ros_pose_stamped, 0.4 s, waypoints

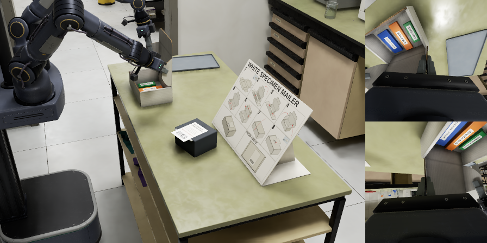R 593 -201 987, 66 38 -65, -48 87 2, 2. L 601 47 990, 18 -13 -97, 50 87 -3, 2. Base. Camera 140 -1739 1740, 28 80 -53, 94 -33 0
right_pose: {position: {x: 0.5928, y: -0.2012, z: 0.9868}, orientation: {x: -0.222, y: 0.880, z: 0.115, w: 0.405}}
right_gripper: {position: 0.0021}
left_pose: {position: {x: 0.6007, y: 0.0466, z: 0.9902}, orientation: {x: 0.255, y: 0.961, z: -0.042, w: 0.104}}
left_gripper: {position: 0.0021}
base: {forward: 0.0000, left: 0.0000, turn_left: 0.000}

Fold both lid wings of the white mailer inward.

right_pose: {position: {x: 0.5872, y: -0.1771, z: 0.9875}, orientation: {x: 0.001, y: 0.908, z: 0.000, w: 0.420}}
right_gripper: {position: 0.0005}
left_pose: {position: {x: 0.5956, y: 0.0277, z: 0.9902}, orientation: {x: 0.011, y: 0.994, z: -0.003, w: 0.110}}
left_gripper: {position: 0.0004}
base: {forward: -0.0001, left: 0.0000, turn_left: 0.000}
